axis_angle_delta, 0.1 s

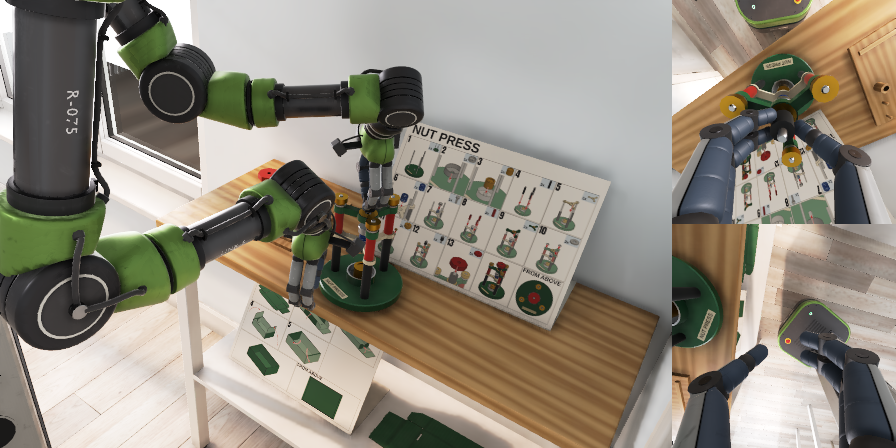R 372 -107 129, 0 0 -100, -74 -67 0, 35, tips 0 -26 145, 12 25 146, -12 25 146. L 554 -7 208, 0 0 -100, 24 97 0, 17, tips 0 18 144, 12 -16 146, -12 -16 146. Base. Camera -32 -770 770, 47 69 -55, 85 -52 7

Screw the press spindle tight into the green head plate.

right position: 0.0 0.0 0.0; gripper: 3.5; thumb: 0.0 -0.1 0.0; index: 0.0 0.1 0.0; middle: 0.0 0.0 0.0
left position: 0.0 0.0 0.1; rotation: -0.01 -0.01 -1.00 30.5; gripper: 0.2; thumb: 0.0 -0.8 -0.3; index: 0.0 0.7 -0.2; middle: 0.0 0.6 -0.2
base: 0.0 0.0 0.0
